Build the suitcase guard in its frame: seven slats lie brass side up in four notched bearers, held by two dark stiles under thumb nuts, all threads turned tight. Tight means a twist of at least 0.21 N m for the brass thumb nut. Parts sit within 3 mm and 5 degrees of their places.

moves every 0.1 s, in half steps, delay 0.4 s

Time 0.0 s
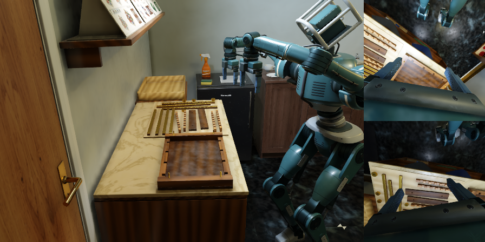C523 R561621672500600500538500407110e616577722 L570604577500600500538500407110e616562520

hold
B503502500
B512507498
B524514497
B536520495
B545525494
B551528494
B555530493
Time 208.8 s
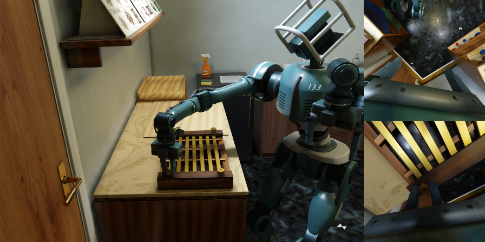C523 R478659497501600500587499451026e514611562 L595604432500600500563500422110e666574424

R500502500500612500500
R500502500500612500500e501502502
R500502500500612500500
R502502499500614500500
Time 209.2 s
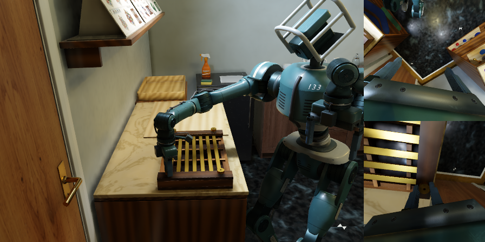C523 R478659497500600500522500403025e514612561 L595604432500600500563500422110e666574424

R502502499500614500500
R502502499500612500500
R500502500500604500500
R500502500500566500500
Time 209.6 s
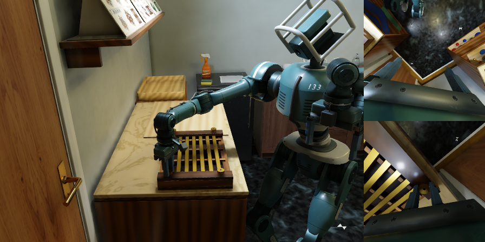C523 R478659497501600500443500418025e515613561 L595604432500600500563500422110e666574424

R500502500501526502500
hold
hold
R500502500500500500513
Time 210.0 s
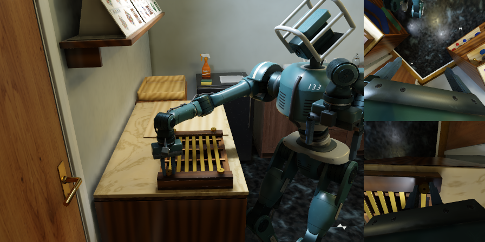C523 R478659497501600500403501476025e516616560 L595604432500600500563500422110e666574424

hold
hold
R500500500
R500496500
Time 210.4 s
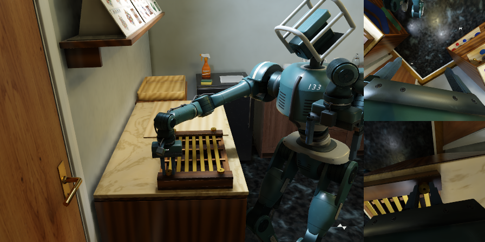C523 R478659497500600500400500496025e516616560 L595604432500600500563500422110e666574424

R500474500e496482505
R499452498
R497444499
R500450500
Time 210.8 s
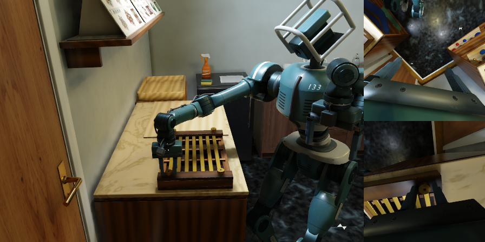C523 R478660497501600500400501496038e516616560 L595604432500600500563500422110e666574424

R500468500
hold
hold
hold
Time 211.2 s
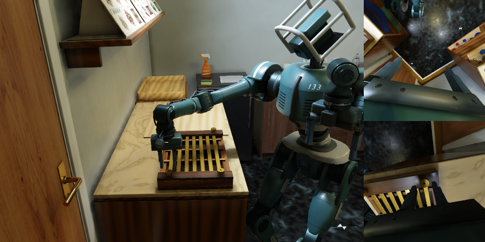C523 R478650497500600500400500496038e515612560 L595604432500600500563500422110e666574424

B500500497
B500500489
B499500476
B499500463
B499501452
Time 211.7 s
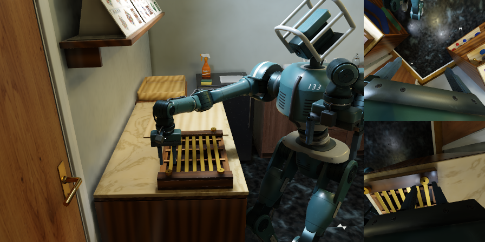C523 R478647497501600500400501496038e515610560 L595604432500600500562500422110e666574424

B500501443
B500502434
B499502428
B499501424
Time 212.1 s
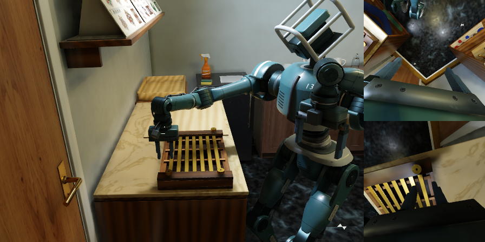C523 R474647510500600500400500504038e516610567 L586604435500600500556500417110e658574423

B499501423
B499501423
B499502425
B499501430
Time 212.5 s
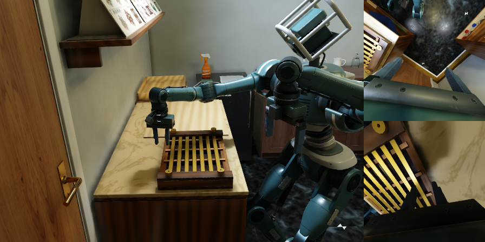C523 R470648542500600500403501524038e522610589 L564604446500600500538500408110e633574419

B499501437
B500501446
B500501455
B500501466
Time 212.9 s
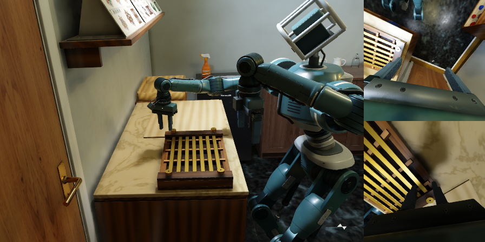C523 R473648578500600499411501545038e534610612 L543604464500600500516500401110e604574422

B499500479
B500500492
hold
hold
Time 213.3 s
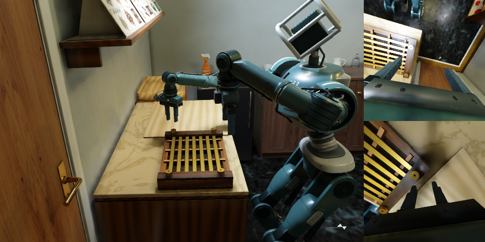C523 R479648600500600499418501558038e546610628 L532604477500600500502500400110e584574429

hold
hold
R509500496500468500506 L499510503500470500460
R519500492500434500500 L499522506500438500460
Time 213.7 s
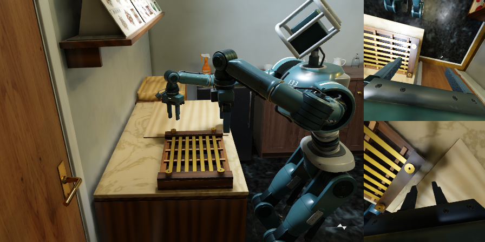C523 R481647606500600499420501561038e549610631 L530604481500600500498500400110e579574431

R524500494500414500500 L501528509500416500460
R528500491500404500500 L501530509500406500460e503500498
R528502491499400498500 L501532509500402500460e504496499
R530502490499398498500 L499532510500402500464e502498499
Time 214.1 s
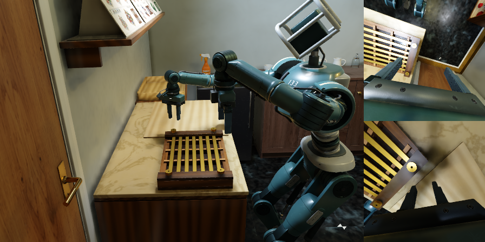C523 R481647606500600500415500553040e549610631 L530604481500600500507500400107e579574430

R528500491500398500500 L499532510500402500500
R527500490500400500500 L499532510498402501500
R530500490499400498500 L501532509498402501500
R530500490499400498500e509494521 L499530510500402500500e501496502
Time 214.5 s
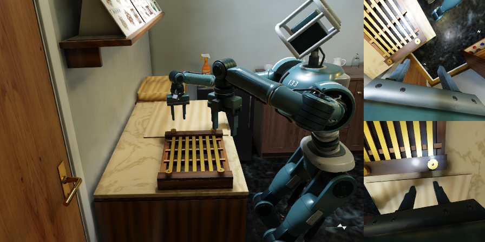C523 R488648604500600500402500478044e552612637 L530612483500600500574500432067e580575430

R528500491500400500500 L499532510500400500500e501494502
R528500491500398500500 L499530510501400502500e500500500
R528500491500398500500 L501532509501402502500e498502501
R528500491500400500500 L501532509500402500500e497500502
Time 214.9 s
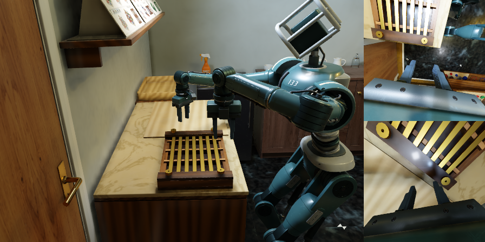C523 R494648602500600499444500417044e554613641 L529619485500600499600500498044e579575430

R527500490500400500500 L499532510500400500500e495500503
R528500491502398499500 L499532510500400500500e493500504
R530500490502398499500 L499532510500402500500e493500504
R530500490500400500500 L499530510500402500500e493500504
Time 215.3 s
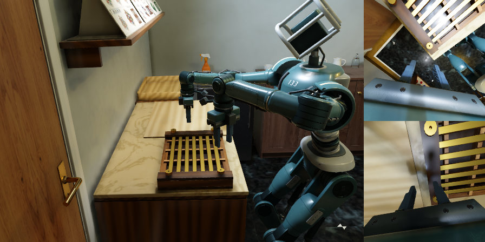C523 R499648600500600500506500400044e556611645 L529625487500600500581500558044e579575430

R528500491499400498500 L499532510500402500500e493496507
R528500491499398498500 L501532509500402500500
R527500490500398500500 L500530507500402500500
R530500490500400500500 L501532509500400500500
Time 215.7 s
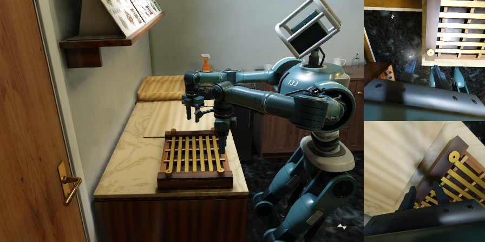C523 R506648597500600500579500438044e557611648 L529632490500600500512500599044e578575431

R530500490500400500500 L499532510500400500500
R528500491500400500500 L499532510500402500500e489492512
R527500490500398500500 L499532510500402500500
R528500491500398500500 L501530509500406500500
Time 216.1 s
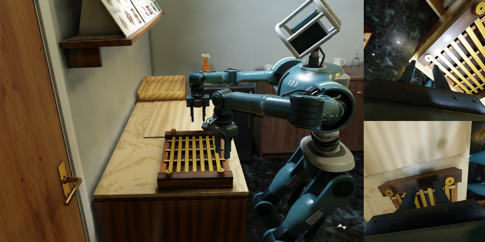C523 R512648596500600500600500509044e559610651 L529639491500600500443500582044e576575433

R528502491500400500500 L502534506500430500500
R528500491500400500500 L499532503500456500500
R530500490500398500500 L498522501500478500500
R530500490502398499500 L498510501500492500500
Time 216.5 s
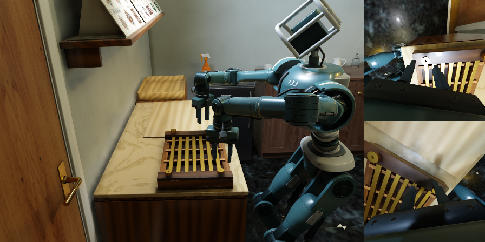C523 R518648593500600500567500574044e560610652 L529646494499600500403499523044e574574435

R528500491502400499500e502494503 L500502500500498500500
R525502491500404500500e502494503
R520510494500428500500e504498507
R514518496500454500500
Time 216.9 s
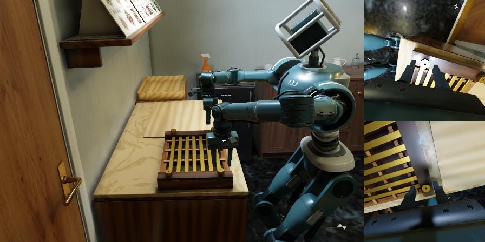C523 R524648592500600500498500600044e562610654 L529652494499600500400499494044e572575436

R506514498500476500500
R502508499500490500500
hold
hold
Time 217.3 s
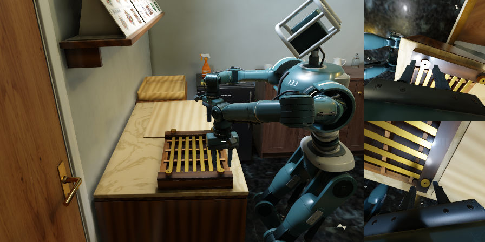C523 R529650590500600501441499581044e562609655 L529652494500600500400500493044e571575436

hold
R501506502499492498492 L499506503500490500492
R502512503499484498500 L498510504500482500500
R501516504500480500500 L498514504500478500500
R501516504500480500500 L498514504500478500500
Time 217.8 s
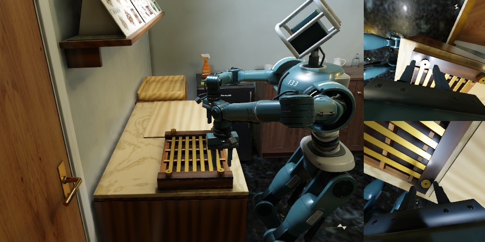C523 R530651590500600501435499576044e562610655 L529652494500600500400500493044e572575436

R501516504500480500500 L498514504500478500500
R499516503498480501497 L498516504500480500497
R499522503498486501500 L498522504498486501500
R499526503500492500500 L498526501498492501500
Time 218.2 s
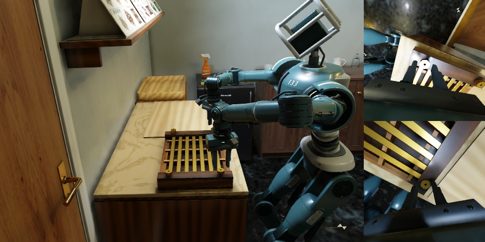C523 R530653590500600500428500570036e563611656 L529654495499600500401499483036e571576436

R500518500 L500518500500496500500
hold
R500500500 L500500500
hold
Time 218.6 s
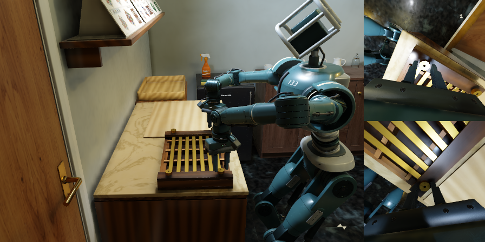C523 R530657591500600500420500559033e564613657 L528657496499600500405499469033e569577438

R500500500500500500488 L500500500500500500488
R500500500500502500500 L500500500500502500500
R500500500500510500500 L500500500500510500500
R500500500500546500500 L500500500500546500500e499496503
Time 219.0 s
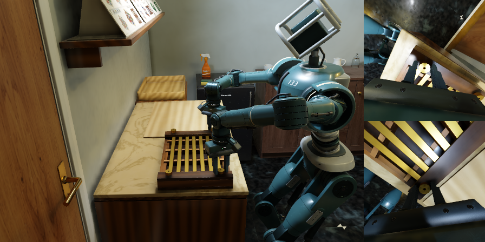C523 R530659591500600500419500558033e564614657 L528660496499600500405499467033e568578438

R500500500500586500500 L500500500500586500500
R500500500500608500493 L500500500500608500493
R500500500500612500504 L500500500500612500504
R500500500500612500500 L500500500500614500500e501506497
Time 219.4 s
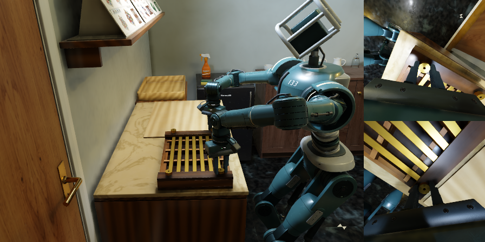C523 R530659591500600500421500561027e565614657 L528660496499600500405499470027e568578438

R500500500500612500500 L500500500500612500500
R500500500499614498500e500502500 L500500500500612500500
R502500499499614498500 L500500500500614500500
R502500499500614500500 L500500500500614500500e498502501
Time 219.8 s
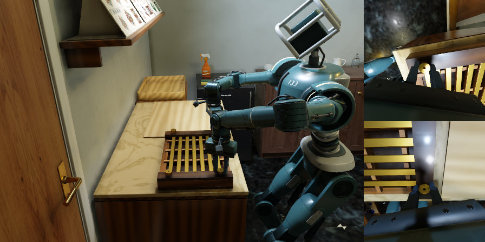C523 R530659591500600500490500600027e565616656 L528660496499600500413499550027e568579437

R502500499500614500500 L500500500498614501500
R502500499499612498500 L500500500498612501500
R501500497499612498500 L500500500500612500500
R501500497500612500500 L500500500499614498500e498502501
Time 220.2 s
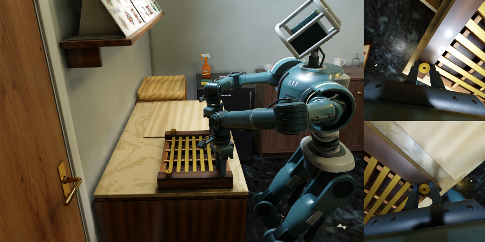C523 R530659591500600500567500574027e565617656 L528660496499600500479500598027e569581437

R499500498500612500500 L500500500498614501500
R499500498499614498500e500502500 L500500500498612501500
R499500498500614500500e498488504 L500500500500612500500
R499500498500612500500 L501500502500614500500
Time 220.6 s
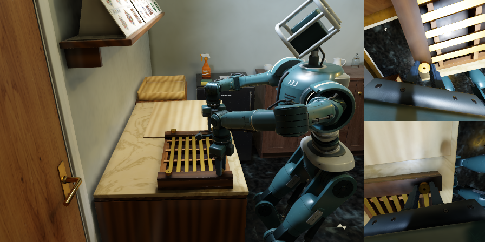C523 R530660591500600500600500510027e565619655 L528660496499600500549500587027e569582436

R499500498498612501500 L501500502500614500500e500500500
R499500498498614501500 L500500500500614500500
R499500498500614500500e501502502 L500500500498612501500
R499500498500614500500e498486504 L500500500498612501500
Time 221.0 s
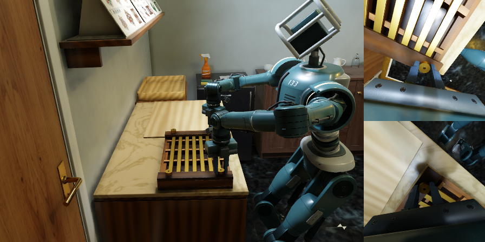C523 R530660591500600501574500433027e565620655 L528660496499600500598501522027e569583436

R499500498498614501500 L500500500500614500500
R500500500498614501500 L501500502499614498500
R500500500500612500500e502508499 L500500500499614498500e498500501
R500500500500612500500 L500500500500614500500
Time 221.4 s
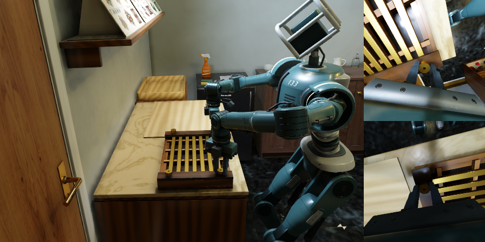C523 R530660591500600501489501401027e565621655 L528660496499600500575501434027e569583436

R500500500498614501500 L500500500500612500500
R500500500500614500500 L500500500500612500500
R500500500500604500500 L500500500498604501500e500498500
R500500500500566500500 L500500500498566501500
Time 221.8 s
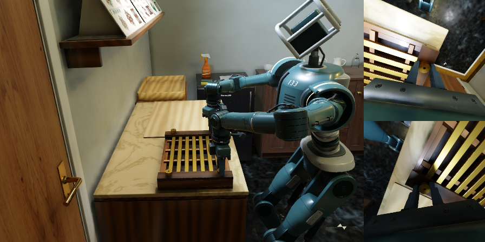C523 R530660591500600500419500441027e565621655 L528660496499600500501500400027e569584435

R500500500500526500500 L500500500500526500500
hold
hold
R500500500500498500510 L500500500498498501510
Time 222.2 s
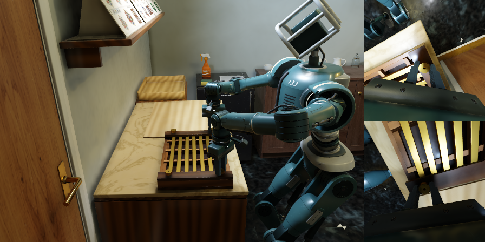C523 R530660591500600500401500514027e566624654 L528660496499600500431499427027e569585435

R500500500500488500506 L500500500500490500506
R500500500500452500500 L500500500500452500500
R500500500500412500500e498484508 L500500500500412500500
R500500500500392500500 L501500502500392500500
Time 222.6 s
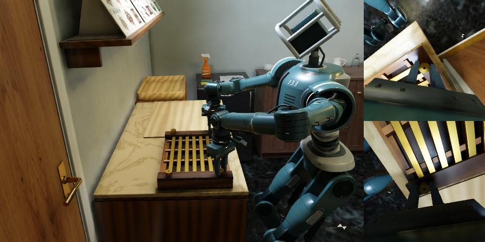C523 R530660591500600500402500519027e566624654 L528660496499600500428499431028e569585435

R500500500500390500500 L500500500500388500500e498492504
R500500500500390500500 L500500500500388500500
R500500500498388501500 L500500500500388500500
R500500500500388500500 L500500500501388502500e499496503
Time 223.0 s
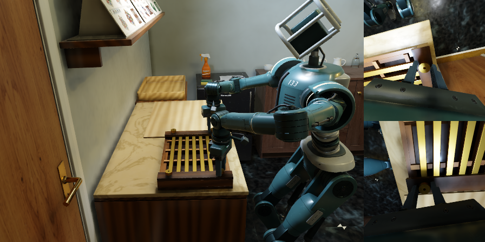C523 R530660591500600500401500485033e566623654 L528660496499600500455499411033e569585435

R500500500500388500500 L500500500501388502500
R500500500500388500500 L500500500503390501500
R500500500500388500500 L500500500502388499500e499492503
R500500500500390500500 L500500500500388500500
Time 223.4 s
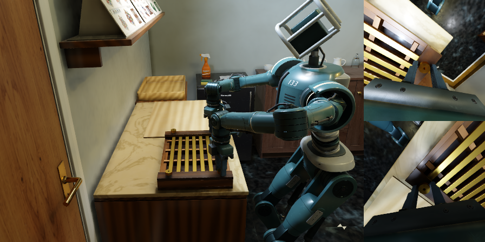C523 R530660591500600500452500412033e565620655 L528660496499600499545500410033e568584436

R498500501500390500500 L500498500500388500500
R498500501500388500500 L500500500500388500500
R500500500500388500500e498484504 L500500500500388500500e499494503
R500500500500388500500 L500500500501388502500
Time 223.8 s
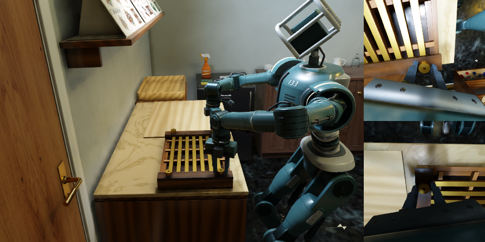C523 R530660591500600500532500405033e565618656 L528660496499600500596501472033e568583436

R500498500501390502500 L500500500501388502500
R500500500501390502500 L500500500500388500500e498494504
R500500500500388500500 L500500500500390500500
R501500502500388500500 L498500501500390500500
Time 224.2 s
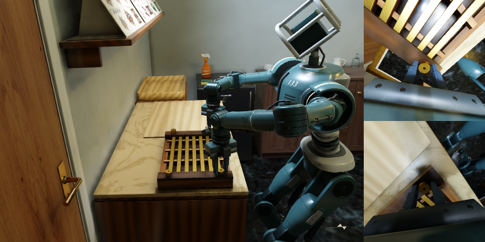C523 R530660591500600500591500460033e565616656 L528660496499600500585501552033e568582436

R500500500500388500500 L500500500500388500500e499492503
R500500500500390500500 L500500500500388500500
R500500500500388500500 L500500500500388500500
R500500500500388500500 L500500500500388500500e499492503
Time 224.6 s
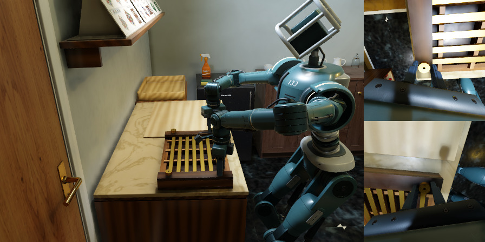C523 R530660591500600500592500540033e564614656 L528660496499600500520500598033e568581437

R500500500500388500500 L500500500500388500500
R500500500500388500500 L500500500501388502500
R500500500500390500500 L500500500501388502500e501492502
R500500500500390500500 L500500500500388500500
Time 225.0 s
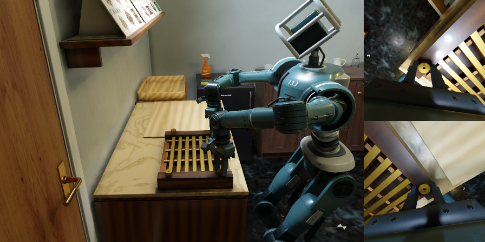C523 R530660591500600500533500594033e564613657 L528660496499600500441500581033e568580437

R500500500500396500488 L500500500500396500488
R500500500500432500500 L500500500500434500500
R500500500500480500500 L500500500500482500500
R500500500500540500500e501496502 L500500500500540500500e502498499
